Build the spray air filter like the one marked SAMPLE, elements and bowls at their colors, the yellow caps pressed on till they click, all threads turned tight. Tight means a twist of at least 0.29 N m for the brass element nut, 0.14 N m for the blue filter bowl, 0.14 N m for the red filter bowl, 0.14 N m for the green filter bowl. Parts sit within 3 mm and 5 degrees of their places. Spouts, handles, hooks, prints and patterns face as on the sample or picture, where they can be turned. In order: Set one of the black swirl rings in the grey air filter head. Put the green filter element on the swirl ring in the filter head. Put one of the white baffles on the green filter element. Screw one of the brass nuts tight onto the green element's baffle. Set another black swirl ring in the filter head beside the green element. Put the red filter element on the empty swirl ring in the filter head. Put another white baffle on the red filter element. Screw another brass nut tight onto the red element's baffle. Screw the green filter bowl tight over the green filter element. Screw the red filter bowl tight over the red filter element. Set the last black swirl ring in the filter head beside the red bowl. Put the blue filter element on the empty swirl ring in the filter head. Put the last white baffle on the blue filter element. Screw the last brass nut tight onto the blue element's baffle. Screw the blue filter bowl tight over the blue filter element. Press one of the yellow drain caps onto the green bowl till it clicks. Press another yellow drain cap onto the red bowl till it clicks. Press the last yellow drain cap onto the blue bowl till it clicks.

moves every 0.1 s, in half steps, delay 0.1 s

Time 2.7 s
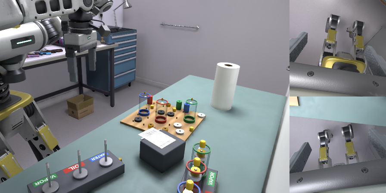C523 R456559423500600500476500403110e415515365 L435550482500600500476500403110e449508551

hold
B500500502
B500500509
B500500518
B500500527
R501500502 B500500535
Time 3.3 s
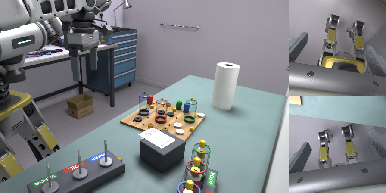C523 R458559428500600500480500402110e420515368 L434550485500600500481500402110e445508555

B500500543
B500500550
L499500503 B500500557
B500500563
R501500502 B500500568
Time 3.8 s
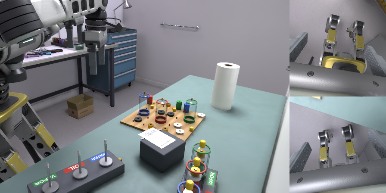C523 R464559448500600500501500400110e439515381 L429550499500600500501500400110e426508570

B500500573
B500500576
B500500578
B500500579
B500500580
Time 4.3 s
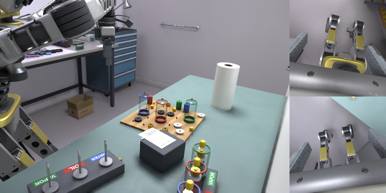C523 R466559477500600500530500405110e462515406 L418550516500600500530500405110e394508583

B500500580
B500500578
B500500575
B500500571
B500500567
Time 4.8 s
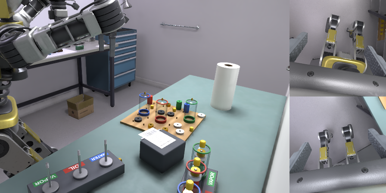C523 R460559507500600500556500417110e476515437 L402550529500600499556500417110e360508586

B500500562
B500500556
B500500549
B500500542
L502500499 B500500534
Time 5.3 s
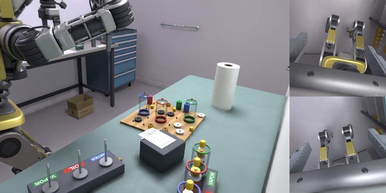C523 R450559525500600500572500431110e480515461 L389550535500600499572500431110e336508583

R501500497 B500500525
B500500517
B500500508
B504500502
B512500499
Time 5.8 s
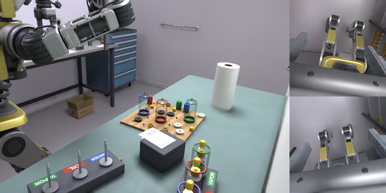C523 R447559530500600500576500435110e481515467 L385550537500600500576500435110e330508581

B523500500
B534500500
B543500500
B551500501
B557500501
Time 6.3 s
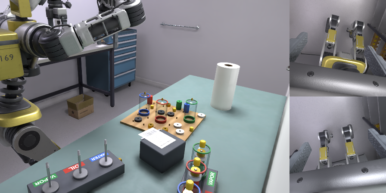C523 R460559545500600500576500435110e494515482 L398550552500600500576500435110e343508596

B561500500
B564500500
B565500501
B565500501
B562500500
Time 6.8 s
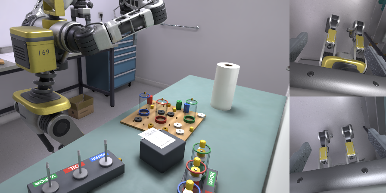C523 R483559572500600500576500435110e517515509 L421550579500600500576500435110e365508623

B557500500
B551500500
B543500500
B534500500
B524500501
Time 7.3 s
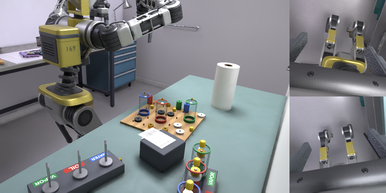C523 R500560593500600500576500435110e534515530 L439550599500600499576500435110e383508643

B514500500
B505500498
B500500492
B499500482
B500500471
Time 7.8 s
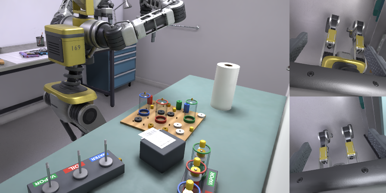C523 R504559593500600500574500433110e536515529 L442550601500600500574500433110e388508647

R502500499 B500500461
R501500497 L502500499 B500500452
B500500444
L502500499 B501500437
R502500499 B501500431
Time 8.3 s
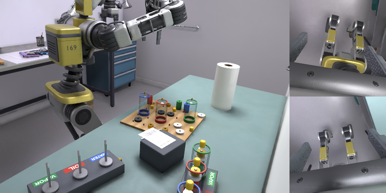C523 R514559576500600500560500420110e533515507 L455550596500600500560500420110e410508651

B500500427
B500500424
B500500423
B500500423
B500500424
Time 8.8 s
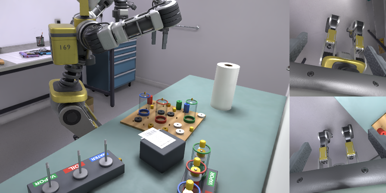C523 R522559547500600500534500406110e521515476 L472550584500600500535500406110e445508649

B500500427
B500500432
B500500439
B500500446
B500500453
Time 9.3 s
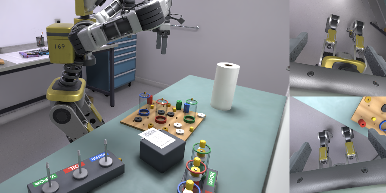C523 R522559522500600500510500400110e503515453 L482550569500600500510500401110e473508640

B500500462
R501500502 B500500473
B500500483
L499500503
R501500502
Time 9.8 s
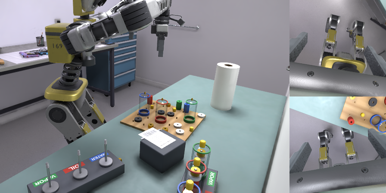C523 R520559512500600500500500400110e495515446 L485550564500600500501500400110e482508635

hold
hold
hold
R493496490500514500500
R483490478500530500500
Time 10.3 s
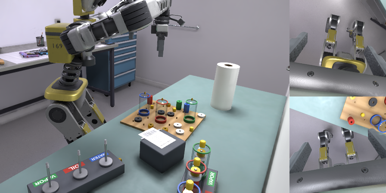C523 R520559512500600500496500400110e494515445 L485550564500600500501500400110e482508635

R475486466500544500500
R470484459500554500500
R467482456500560500500
R468480458500560500500e461484462
R472484463500552500500
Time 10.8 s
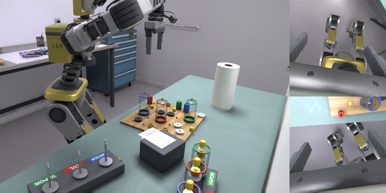C523 R511554501500600500448500414110e486512435 L485550564500600500501500400110e482508635

R477488472501540502500
R485492479501526502500
R492494488498516501500
R496498495498508501500
hold
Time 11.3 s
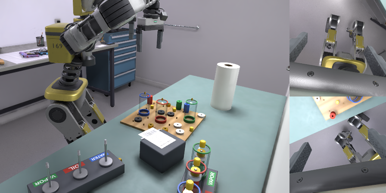C523 R508552496500600500430500429110e481511431 L485550564500600500501500400110e482508635

hold
R495518485500514500500
R492538467500530500500
R490556449500546500500
R487568437500558500500
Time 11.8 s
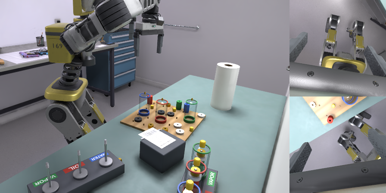C523 R506560490500600500416500446110e477515425 L485550564500600500501500400110e482508635

R485572431500562500500e447544445
R485572433500562500500e444546448
R484574436500562500500e444550455
R484576436500562500460e441552460
R487578439500562500460e441548466
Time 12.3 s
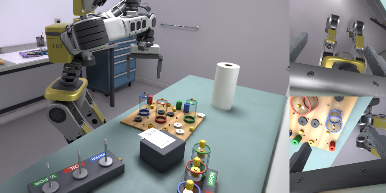C523 R502581471500600501400500503096e462529411 L485550564500600500501500400110e482508635

R488582443500562500460
R489586451498562501469
R491588459498562501500
R494578473500562500500
R497564484499558498500
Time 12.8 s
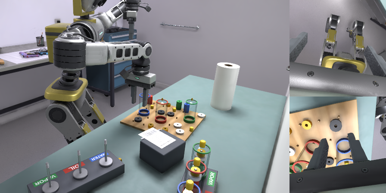C523 R499604459499600501419499559038e450540406 L485550564500600500501500400110e482508635

R500544494499544498500
R499526498500528500500
R500512500500514500500
hold
hold
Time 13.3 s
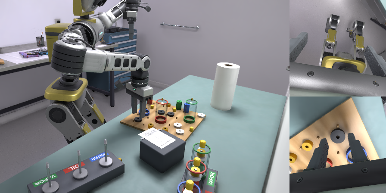C523 R499611458500600500436500577038e451541406 L485550564500600500501500400110e482508635

hold
R501508502
R503518501
R502522499
R499522498
R500514500
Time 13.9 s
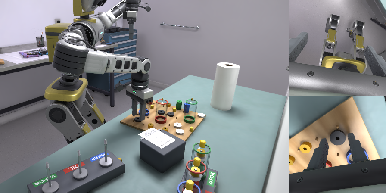C523 R499615458500600500435500576038e452542407 L485550564500600500501500400110e482508635

R500506500
R500504500
R500502500
hold
R500498500500500500483
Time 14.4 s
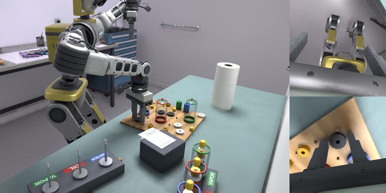C523 R499616458500600500435500576038e452542407 L485550564500600500501500400110e482508635

hold
R500500500
hold
R500500500500500500493
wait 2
R499476498500496500500
R495452491500494500500
